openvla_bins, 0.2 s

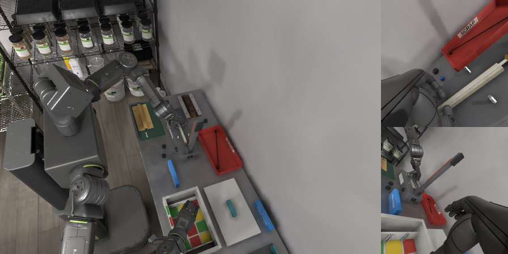R -22 343 912, 11 20 97, 37 -92 15, 81, tips 13 -11 103, 18 89 104, 3 89 105, -11 90 102, -24 88 86. L -58 -1 1315, -8 58 81, -91 29 -30, 7, tips 14 -25 90, 15 -54 92, 6 -36 62, -8 -34 55, -18 -33 50. Base. Camera 1978, 7 -59 -80

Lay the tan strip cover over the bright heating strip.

128 128 128 128 128 128 255 128 128 128 128 128 128 128 128 128 128 128 128 128 128 128 129 123 121 125 130 127 24 128 128 128 128 128 128 128 128 128 128 128 128 128 128 128 128 128 128
